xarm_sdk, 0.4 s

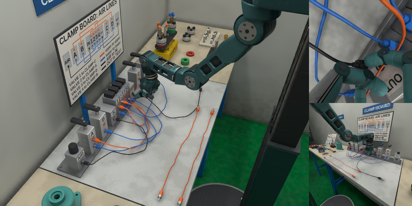R 564 -122 40, 47 3 -88, 88 1 47, 25, tips 0 29 106, 13 8 134, -15 9 136. Base. Camera 29 923 973, 31 -71 -64, -92 -40 0
arm.set_servo_cartesian([563.7, -121.6, 39.6, 152.0, -1.1, 91.2])
arm.set_gripper_position(144)
arm.move_thumb(0.0, 29.1, 105.8)
arm.move_index(13.4, 7.8, 134.0)
arm.move_middle(-15.4, 8.9, 135.6)
base.move(0.0, 0.0, 0.0)

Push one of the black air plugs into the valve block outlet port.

arm.set_servo_cartesian([566.0, -121.7, 39.5, 151.9, -1.1, 91.2])
arm.set_gripper_position(57)
arm.move_thumb(0.0, 29.2, 105.6)
arm.move_index(3.3, 2.2, 126.4)
arm.move_middle(-3.5, 2.4, 126.6)
base.move(0.1, 0.0, 0.0)
